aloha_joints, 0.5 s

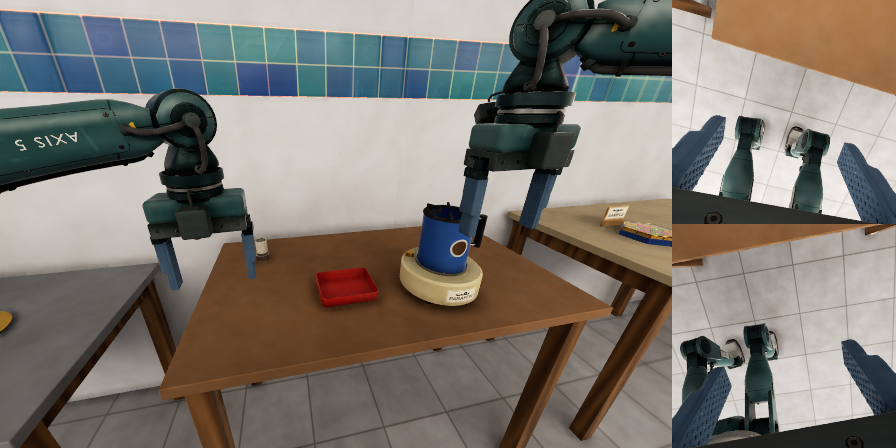R joints -9 132 34 100 -45 99 -150, 362 -316 340, 0 0 -100, 0 -100 0, 90. L joints 118 20 -95 82 -65 98 -118, 469 64 257, 0 0 -100, 0 -100 0, 91. Torso joints 261. Base. Head -15 22. Camera 119 -24 466, 89 -24 -38, -26 -96 0
[2.057, 0.351, -1.662, 1.423, -1.129, 1.714, -2.058, 0.83, -0.160, 2.302, 0.595, 1.745, -0.786, 1.732, -2.614, 0.82, 0.261, 0.000, 0.000, 0.000, -0.267, 0.392]

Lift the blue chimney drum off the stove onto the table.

[2.036, 0.310, -1.673, 1.296, -1.161, 1.736, -2.146, 0.64, -0.159, 2.303, 0.595, 1.741, -0.785, 1.735, -2.616, 0.28, 0.261, 0.000, 0.000, 0.000, -0.267, 0.392]
